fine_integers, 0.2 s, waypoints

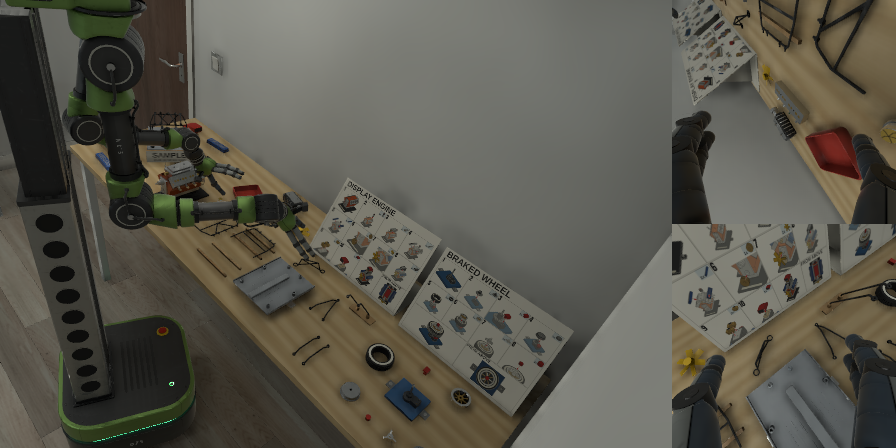R 578 -223 191, 63 -13 -77, -21 -98 0, 126, tips 0 -75 146, 12 74 147, -12 74 147. L 450 224 121, 76 -42 -50, -25 52 -82, 126, tips 0 83 140, 12 -83 142, -12 -82 142. Base. Camera 63 -1285 1153, 40 69 -60, 91 -39 16
57848,-22257,19074,28725,-3000,10427,12610,0,-7488,14557,1151,7367,14672,-1151,7366,14673,44955,22390,12131,-8114,21235,-9984,12610,0,8325,14045,1151,-8286,14162,-1151,-8193,14203,0,0,0

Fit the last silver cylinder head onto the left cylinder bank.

57849,-22253,19066,28725,-3000,10427,12610,0,-7483,14560,1151,7360,14675,-1152,7360,14675,45940,21942,11961,-10161,19913,-10411,12610,0,8296,14064,1151,-8277,14171,-1151,-8131,14218,-7,1,-1
